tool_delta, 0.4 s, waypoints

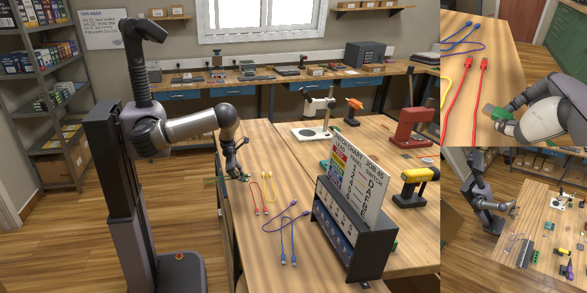R 68 684 968, 52 82 -23, -41 0 -91, 3, tips 13 28 105, 13 50 106, 6 38 52, -9 36 46. Base. Camera 737, -2 47 88, 100 4 0

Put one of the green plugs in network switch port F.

R552579527522499468497t502510497i502489496m500500500r500500501
